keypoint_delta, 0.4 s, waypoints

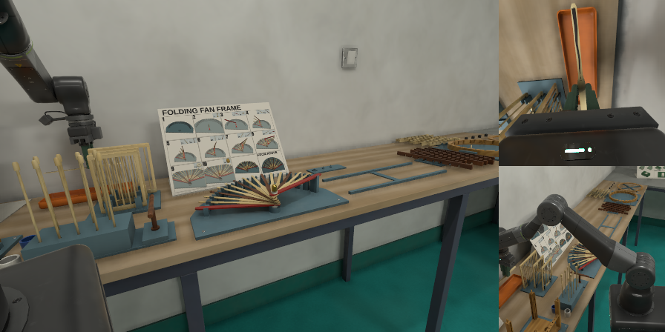R -509 164 712, 0 100 0, -35 0 94, 13. Base. Camera 266, -2 27 96, 100 6 0

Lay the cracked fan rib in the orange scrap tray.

R499534500499500504501500495
